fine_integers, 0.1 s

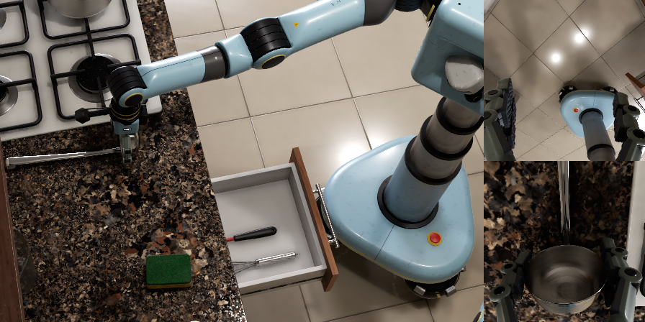R 595 -631 461, 10 -5 -99, -74 -67 -5, 79. L 615 241 400, 0 0 -100, 0 -100 0, 104. Camera 1255 -41 2103, -42 -18 -89, -51 86 6
59543,-63054,46120,-28666,12715,-1781,7929,61476,24096,40021,-31411,-4,15,10400

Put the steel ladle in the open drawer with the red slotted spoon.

59004,-62006,47735,-28741,12377,-2049,6946,61457,24108,40027,-31415,-3,4,10400
